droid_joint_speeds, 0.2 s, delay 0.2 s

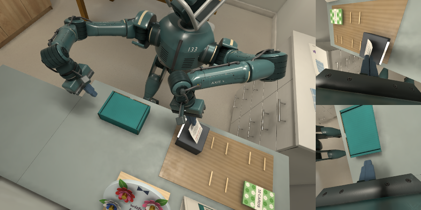R joints 102 52 -79 83 115 -103 -50, 480 -254 140, -8 33 -94, 100 0 -8, 0. L joints 136 19 -118 92 115 -105 52, 446 169 172, 5 49 -87, -8 -87 -49, 0. Torso joints 261. Base. Camera 741 75 741, -47 -9 -88, -37 93 10

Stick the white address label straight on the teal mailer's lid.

[-0.01, 0.01, 0.00, 0.02, 0.00, 0.01, 0.00, 0.99, 0.11, -0.22, 0.11, 0.00, 0.08, 0.29, -0.35, 1.00, 0.004, 0.000, 0.000, 0.00]
